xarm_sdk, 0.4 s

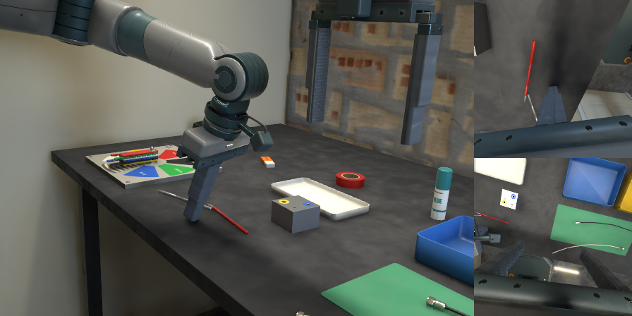R 625 -202 229, 0 0 -100, 0 -100 0, 128. L 596 101 18, -8 34 -94, -97 -23 0, 0. Camera 131 -545 343, 63 73 -27, 76 -65 4
right.set_servo_cartesian([625.1, -202.1, 228.5, -180.0, 0.1, -0.1])
right.set_gripper_position(850)
left.set_servo_cartesian([596.0, 100.9, 17.6, 179.9, 20.2, -77.0])
left.set_gripper_position(0)

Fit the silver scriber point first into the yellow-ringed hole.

right.set_servo_cartesian([625.2, -202.1, 228.5, -180.0, 0.1, -0.1])
left.set_servo_cartesian([606.9, 122.0, 41.9, 179.8, 20.3, -77.8])
left.set_gripper_position(257)
